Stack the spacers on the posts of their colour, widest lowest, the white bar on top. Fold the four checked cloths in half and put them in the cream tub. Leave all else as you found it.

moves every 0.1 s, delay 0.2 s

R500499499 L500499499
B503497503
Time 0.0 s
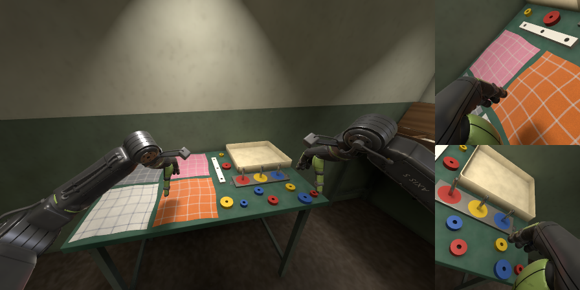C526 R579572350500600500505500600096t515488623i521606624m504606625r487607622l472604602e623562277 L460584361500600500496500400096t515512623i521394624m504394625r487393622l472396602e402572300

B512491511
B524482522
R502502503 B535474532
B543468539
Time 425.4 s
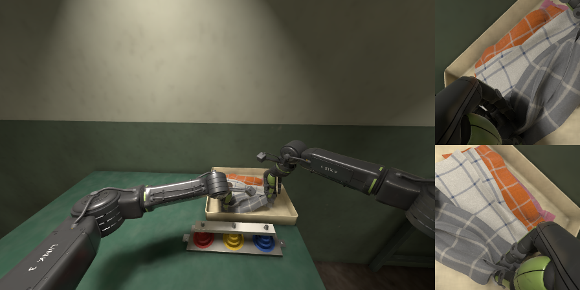C526 R557607365493594466491534594000t518542625i522554627m507553627r488547622l472549610e605550295 L512617365503600503480504402016t515469624i521438626m504437625r487437622l473435609e433570314

Lt500496500i500505500m500505500r500506500l500505500
Lt500494500i500506500m500505500r500506500l500506500
Li500506500m500499500r500506500l500506500
Lt499493499i500506500m500499500r500506500l500506500
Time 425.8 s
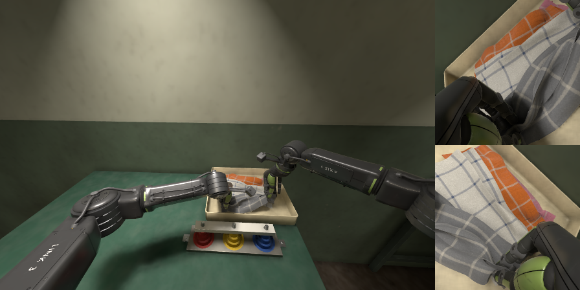C526 R557607365493594466491534594000t518542625i522554627m507553627r488547622l472549610e605550295 L512617365503600503480504402009t516467625i521444626m504441626r487444622l472442609e433570314

Lt499492499i500507499r500506499l500506500
Li500507498r500505499l500505500
Li500504499r500501500
Lt501482493i499511495m500505498r500501500l501501500
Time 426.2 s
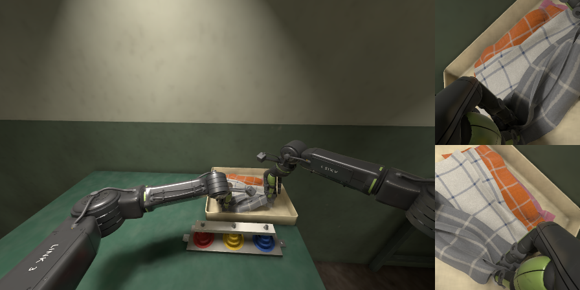C526 R557606365493594466491534594000t518542625i522554627m507553627r488547622l472549610e605550296 L513617365503600503480503402003t515462625i521448626m504440625r487451621l472449610e433570314

Lt503468485i497519492m500509497
Lt506459476i496525488m501512495
Lt506461477m501508496
Lt507463478i495525487m501508496r500501500l500501500
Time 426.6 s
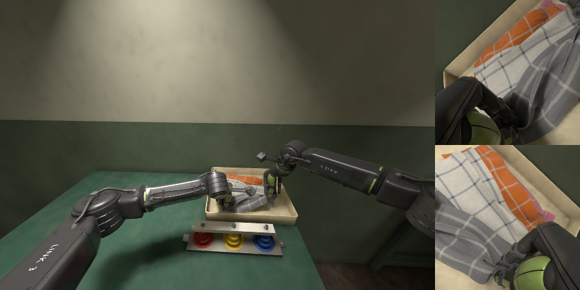C526 R557607365493594466491534594000t518542625i522554627m507553627r488547622l472549610e605550295 L513617365503600503480503402000t513457624i523448626m504445624r487452621l473450610e433570314

hold
Li495526487
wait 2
L498503499
hold
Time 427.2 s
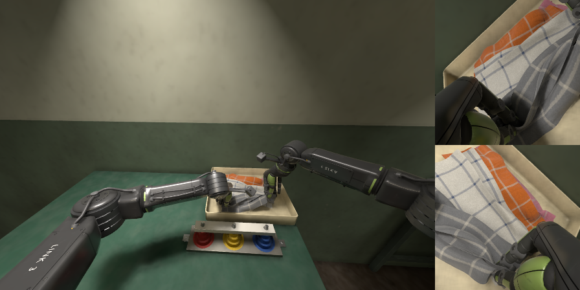C526 R557606365493594466491534594000t518542625i522554627m507553627r488547622l472549610e605550296 L513617365503600503480503402000t513456623i523448626m504445624r487453621l473451610e433570314

hold
L498500499
L498497499t507464479i495526487
L499496499t505476487i497516493m500503498r500494501l499495500
L499495499t503500498i498496500m500493501r500489500l497483501
Lt502518501i498486500m500487502r499480500l499477501
Lt502522502i497482499m500486502r500485500l501484500
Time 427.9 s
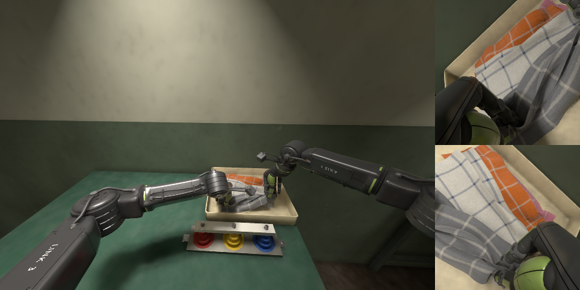C526 R557607365493594466491534594000t518542625i522554627m507553627r488547622l472549610e605550295 L512616364503600502480503402000t513456623i524448626m504444624r487450622l472449610e433569314

R499497500 Lt501522502i498484498r501491500l502493499
R499496500501500500500 L499499499t500509500i499493499m500497500r501495500l501498499
R498495500 Lt500501500i500499500
R498495500501500500500 Lr500497500
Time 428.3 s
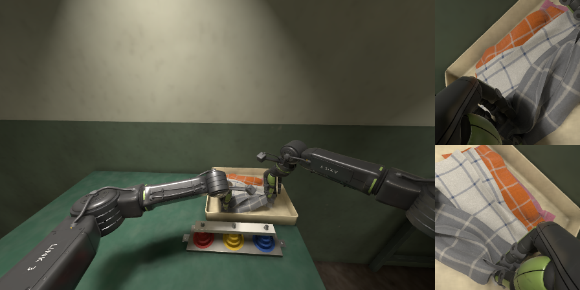C526 R557606365493594466491534594000t518542625i522554627m507553627r488547622l472549610e605549295 L512616364503600502480503402031t515477624i521430625m504430626r488433622l472430610e433569314

R498494500501500500500 L501499499
R498493500502500500500 L502499499
R499493500 L504499498
R499493500501500500500 L505498498
